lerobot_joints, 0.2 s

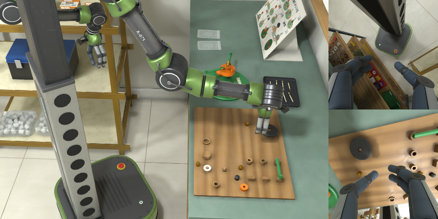R joints 37 23 63 40 -88 88, 536 -471 952, -2 1 -100, -59 -81 0, 22, tips 0 -20 146, 12 19 147, -12 19 147. L joints -6 -48 128 -15 -95 -74, 116 188 961, -9 -39 -92, -24 90 -36, 49, tips 0 34 146, 12 -32 146, -12 -33 147. Torso joints 825. Base. Camera -293 -1303 2118, 32 65 -69, 89 -45 -1
{"right_j1.pos": 36.6, "right_j2.pos": 22.8, "right_j3.pos": 63.3, "right_j4.pos": 40.0, "right_j5.pos": -88.2, "right_j6.pos": 87.8, "right_grip.pos": 17, "right_thumb_x.pos": 0.0, "right_thumb_y.pos": -20.0, "right_thumb_z.pos": 145.7, "right_index_x.pos": 11.5, "right_index_y.pos": 19.0, "right_index_z.pos": 147.0, "right_middle_x.pos": -11.5, "right_middle_y.pos": 19.1, "right_middle_z.pos": 146.7, "left_j1.pos": -6.4, "left_j2.pos": -48.5, "left_j3.pos": 128.0, "left_j4.pos": -14.7, "left_j5.pos": -94.8, "left_j6.pos": -73.5, "left_grip.pos": 39, "left_thumb_x.pos": 0.0, "left_thumb_y.pos": 33.7, "left_thumb_z.pos": 145.6, "left_index_x.pos": 11.5, "left_index_y.pos": -32.4, "left_index_z.pos": 146.2, "left_middle_x.pos": -11.5, "left_middle_y.pos": -32.9, "left_middle_z.pos": 146.7, "t1.pos": 825.2, "forward.pos": 0.0, "left.pos": 0.0, "turn_left.pos": 0.0}

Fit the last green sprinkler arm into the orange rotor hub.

{"right_j1.pos": 40.1, "right_j2.pos": 21.6, "right_j3.pos": 64.4, "right_j4.pos": 38.9, "right_j5.pos": -74.8, "right_j6.pos": 102.8, "right_grip.pos": 17, "right_thumb_x.pos": 0.0, "right_thumb_y.pos": -20.1, "right_thumb_z.pos": 145.6, "right_index_x.pos": 11.5, "right_index_y.pos": 19.1, "right_index_z.pos": 147.0, "right_middle_x.pos": -11.5, "right_middle_y.pos": 19.2, "right_middle_z.pos": 146.6, "left_j1.pos": -6.3, "left_j2.pos": -48.5, "left_j3.pos": 128.0, "left_j4.pos": -14.7, "left_j5.pos": -94.8, "left_j6.pos": -73.6, "left_grip.pos": 39, "left_thumb_x.pos": 0.0, "left_thumb_y.pos": 34.0, "left_thumb_z.pos": 145.6, "left_index_x.pos": 11.5, "left_index_y.pos": -32.7, "left_index_z.pos": 146.2, "left_middle_x.pos": -11.5, "left_middle_y.pos": -33.5, "left_middle_z.pos": 146.7, "t1.pos": 825.2, "forward.pos": 0.1, "left.pos": 0.0, "turn_left.pos": 0.0}
